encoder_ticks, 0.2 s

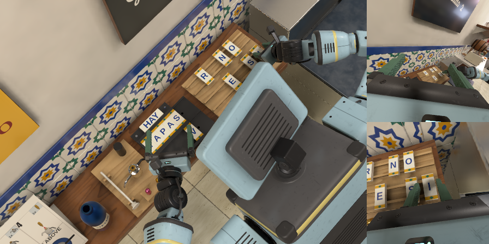R joints 94 78 -74 125 -131 61 56, 523 -368 52, 66 0 -75, 0 -100 0, 42. L joints 35 128 19 139 0 -7 -38, 429 153 405, 72 -68 -12, -68 -73 10, 110. Torso joints 407. Base. Camera -101 394 1887, 33 -18 -93, -72 -69 -12
3113,2937,1201,3476,558,2739,2690,42,2442,3500,2268,3635,2046,1969,1615,110,407,0,0,2048

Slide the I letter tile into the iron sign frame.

3123,2930,1160,3463,531,2715,2706,42,2441,3500,2268,3636,2045,1968,1614,110,408,0,0,2048
